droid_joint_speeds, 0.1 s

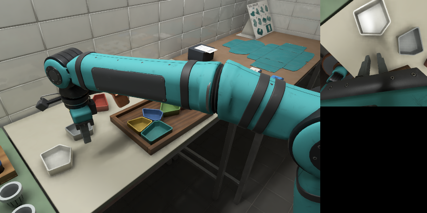R joints -27 9 86 0 84 124, 682 309 83, 0 -1 -100, 99 -12 0, 20. Camera 146 433 539, 66 -50 -57, -60 -80 0

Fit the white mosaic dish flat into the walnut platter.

[-0.29, 0.14, -0.14, 0.01, 0.00, 0.25, 0.82]
